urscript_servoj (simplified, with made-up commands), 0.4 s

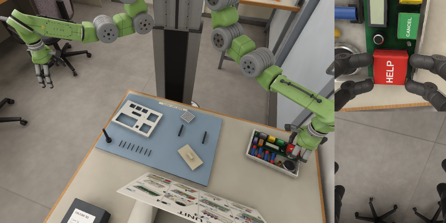R joints 52 -18 95 38 112 157 54, 336 -521 947, 0 0 -100, 99 11 0, 126, tips 18 -74 147, 18 74 147, -18 74 147, -18 -74 147. L joints 45 25 45 27 42 -120 -20, 474 583 832, 1 -1 -100, -96 29 -1, 41, tips 18 29 130, 18 -28 130, -18 -28 131, -18 27 131. Torso joints 671. Base. Camera 922 140 1579, -59 -12 -80, -19 98 0
right: servoj([0.9080, -0.3066, 1.6644, 0.6706, 1.9606, 2.7407, 0.9436])
right: rq_move(0)
right: set_thumb([0.018, -0.074, 0.147])
right: set_index([0.018, 0.074, 0.147])
right: set_middle([-0.018, 0.074, 0.147])
right: set_ring([-0.018, -0.074, 0.147])
left: servoj([0.7817, 0.4363, 0.7846, 0.4792, 0.7255, -2.0926, -0.3576])
left: rq_move(172)
left: set_thumb([0.018, 0.029, 0.130])
left: set_index([0.018, -0.028, 0.130])
left: set_middle([-0.018, -0.028, 0.131])
left: set_ring([-0.018, 0.027, 0.131])
set_torso([0.671])
set_base([0.000, 0.000, 0.0000])

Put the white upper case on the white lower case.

left: servoj([0.7783, 0.4186, 0.8212, 0.4795, 0.7426, -2.1221, -0.3370])
left: rq_move(167)
left: set_index([0.018, -0.030, 0.130])
left: set_middle([-0.018, -0.030, 0.131])
left: set_ring([-0.018, 0.030, 0.131])
set_base([0.000, 0.000, -0.0003])
